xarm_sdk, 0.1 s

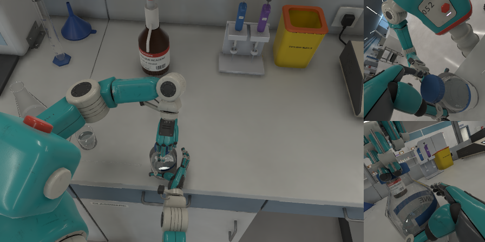R 353 4 961, 5 99 -12, 99 -4 9, 63, tips 9 -23 72, 13 85 71, 2 86 73, -8 86 70, -20 81 56. L 350 6 1030, 0 0 -100, 75 66 0, 59, tips 11 5 82, 15 -63 84, 4 -66 83, -7 -27 41, -14 -26 38. Camera 122 -313 1720, 38 42 -83, 76 -65 2
right.set_servo_cartesian([353.1, 3.8, 960.9, 142.8, -81.0, 124.7])
right.set_gripper_position(850)
right.move_thumb(9.4, -23.3, 71.5)
right.move_index(13.3, 85.2, 71.5)
right.move_middle(2.4, 86.0, 72.6)
right.move_ring(-8.4, 86.1, 70.0)
right.move_little(-19.8, 81.4, 56.4)
left.set_servo_cartesian([349.9, 6.0, 1030.1, -179.7, 0.1, 131.7])
left.set_gripper_position(794)
left.move_thumb(10.5, 4.6, 81.9)
left.move_index(14.9, -63.2, 83.9)
left.move_middle(3.7, -66.0, 82.9)
left.move_ring(-6.6, -27.0, 41.5)
left.move_little(-14.5, -26.3, 37.5)

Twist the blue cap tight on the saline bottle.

right.set_servo_cartesian([353.3, 2.5, 960.9, 142.9, -81.0, 124.6])
right.move_thumb(9.5, -23.7, 71.1)
right.move_index(14.3, 85.9, 71.7)
right.move_middle(2.2, 86.0, 72.7)
right.move_ring(-8.4, 86.4, 69.7)
right.move_little(-19.9, 81.7, 56.2)
left.set_servo_cartesian([346.7, 12.4, 1053.4, -179.7, 0.1, 131.7])
left.set_gripper_position(791)
left.move_thumb(10.3, 4.7, 81.8)
left.move_index(15.1, -66.1, 82.8)
left.move_middle(4.0, -66.4, 83.0)
left.move_ring(-6.7, -27.1, 41.7)
left.move_little(-14.3, -26.3, 37.6)
